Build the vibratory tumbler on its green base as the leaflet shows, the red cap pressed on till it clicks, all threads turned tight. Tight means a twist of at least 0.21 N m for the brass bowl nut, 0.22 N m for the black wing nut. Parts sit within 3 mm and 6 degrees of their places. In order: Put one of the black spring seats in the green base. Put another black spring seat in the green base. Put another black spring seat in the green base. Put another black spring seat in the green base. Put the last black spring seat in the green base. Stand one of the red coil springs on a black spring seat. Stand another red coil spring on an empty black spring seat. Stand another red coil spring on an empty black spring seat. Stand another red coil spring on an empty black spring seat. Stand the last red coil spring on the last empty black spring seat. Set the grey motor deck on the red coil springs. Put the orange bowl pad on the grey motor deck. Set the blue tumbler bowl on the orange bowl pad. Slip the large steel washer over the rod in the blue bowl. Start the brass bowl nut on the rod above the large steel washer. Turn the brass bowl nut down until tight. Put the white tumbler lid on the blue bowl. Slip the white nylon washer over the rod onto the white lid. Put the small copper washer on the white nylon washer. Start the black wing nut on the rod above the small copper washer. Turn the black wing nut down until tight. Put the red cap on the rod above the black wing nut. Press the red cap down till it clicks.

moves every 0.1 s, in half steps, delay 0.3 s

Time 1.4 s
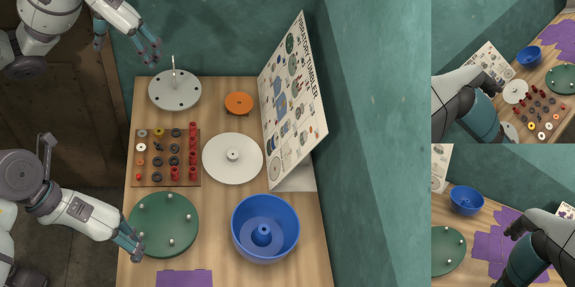C556 R450714332500600500594500466119t521486652i530630654m506630655e377674235 L452696441500600500405500533119t521513652i530370654m506370654e370734475

hold
B500499501
B501495504
B501491508
B502486513
B503482516
B504477520
B504474523
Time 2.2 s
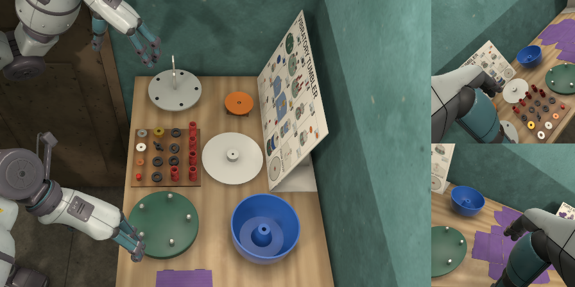C556 R450714332500600500595500468119t521486652i530630654m506630655e380674234 L450696441500600499405500531119t521513652i530370654m506370654e367734473

B505471526
B505468529
B506465531
B506464533
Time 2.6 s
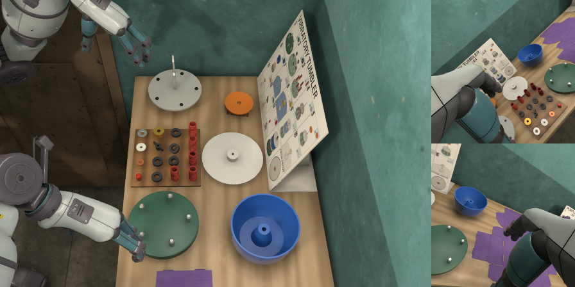C556 R450714331500600500597500474119t521486652i530630654m506630655e386674228 L443696440500600499403500525119t521513652i530370654m506370654e358734466

B507463533
B507462534
B506462534
B506462534
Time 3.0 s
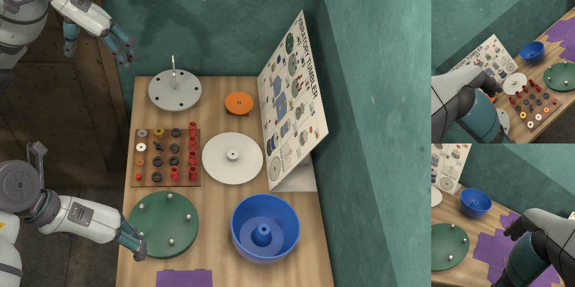C556 R450714330500600500599500483119t521486652i530630654m506630655e397674222 L433696438500600500401500516119t521513652i530370654m506370654e346734455

B506463533
B506465531
B506468529
B505470527
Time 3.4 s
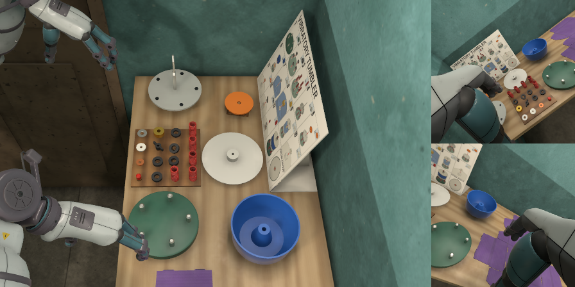C556 R451714329500600500600500493119t521486652i530630654m506630655e408674215 L423696434500600499400500506119t521513652i530370654m506370654e334734443

B504473524
B504477521
B503481517
B502485513
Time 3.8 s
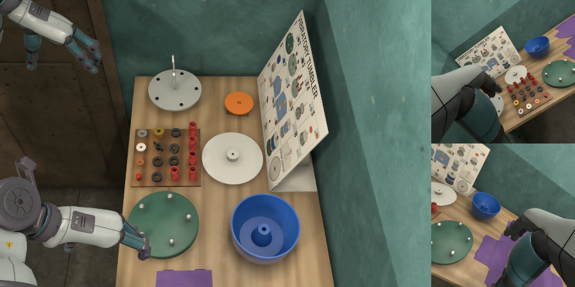C556 R452714328500600500600500502119t521486652i530630654m506630655e418674211 L415696430500600500400500497119t521513652i530370654m506370654e325734432

B502490509
B501494506
hold
hold
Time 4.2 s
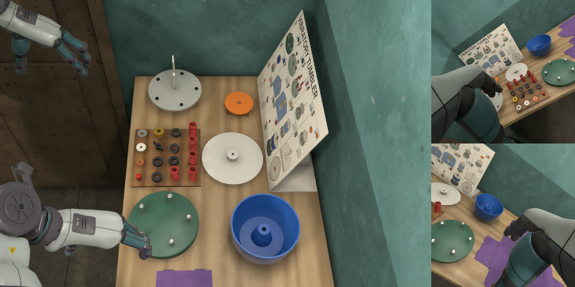C556 R452714327500600500600500506119t521486652i530630654m506630655e423674210 L410696428500600500400500493119t521513652i530370654m506370654e321734426

hold
hold
hold
R500502500 L501502498
